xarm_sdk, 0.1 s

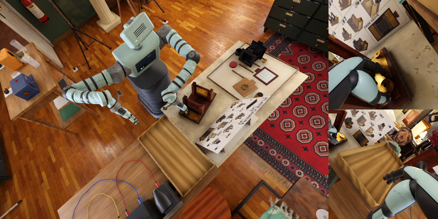R 458 -342 254, 0 0 -100, 99 17 0, 81, tips 13 -10 103, 18 89 104, 3 90 105. L 574 -43 39, 0 0 -100, -90 -44 0, 12, tips 3 -23 105, 23 -57 106, 6 -38 58. Base. Camera 936 -271 1037, -43 12 -89, 63 75 -20
right.set_servo_cartesian([458.4, -342.1, 253.8, 179.9, 0.0, 99.9])
right.set_gripper_position(850)
right.move_thumb(12.6, -10.3, 103.3)
right.move_index(17.8, 89.0, 104.3)
right.move_middle(3.4, 89.6, 105.3)
left.set_servo_cartesian([574.2, -42.9, 38.7, -179.9, 0.0, -64.2])
left.set_gripper_position(125)
left.move_thumb(2.6, -22.7, 104.8)
left.move_index(22.8, -56.6, 105.9)
left.move_middle(5.8, -37.6, 58.0)
base.move(0.0, 0.0, 0.0)

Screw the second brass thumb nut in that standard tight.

right.set_servo_cartesian([458.4, -341.9, 253.8, 179.9, 0.0, 99.9])
left.set_servo_cartesian([574.2, -42.9, 38.9, -179.8, 0.0, -64.2])
left.set_gripper_position(170)
left.move_thumb(14.2, -20.2, 104.2)
left.move_index(12.1, -58.0, 105.4)
left.move_middle(5.8, -37.7, 57.3)
base.move(-0.2, -0.3, 0.0)
